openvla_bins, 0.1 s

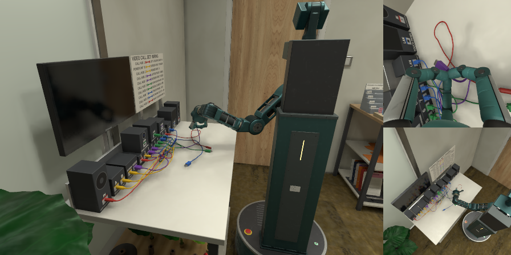R 24 -4 1274, -19 57 80, 28 81 -51, 0, tips 0 -5 135, 9 5 138, -9 5 138. Base. Camera 535, -1 -94 -35

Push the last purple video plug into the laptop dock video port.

120 126 125 130 109 122 5 128 128 128 128 128 128 128 128 128 128 128 128
